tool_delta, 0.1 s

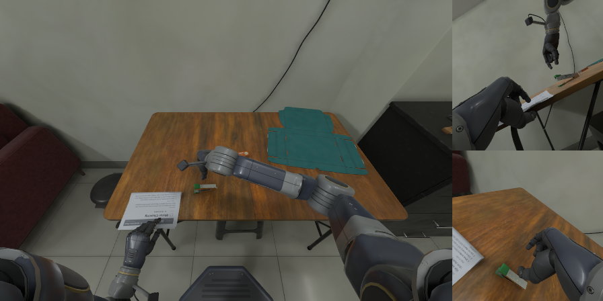R -99 540 374, -22 98 -1, -28 -5 96, 26, tips 14 18 124, 15 75 125, 6 44 74, -10 40 66, -22 39 60. L -248 633 198, 21 52 83, 0 85 -53, 10, tips 15 -29 125, 16 -65 126, 6 -43 70, -10 -41 61, -21 -40 55. Base. Head 0 48. Camera 640, 0 74 67, 100 0 0

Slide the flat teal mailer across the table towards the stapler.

R500500500500500500501t500499500i500500500m500500500r500500500l500500499 L500500500500500500514t500510499i500491499m500500503r500500502l500500504 B500500500 E499500
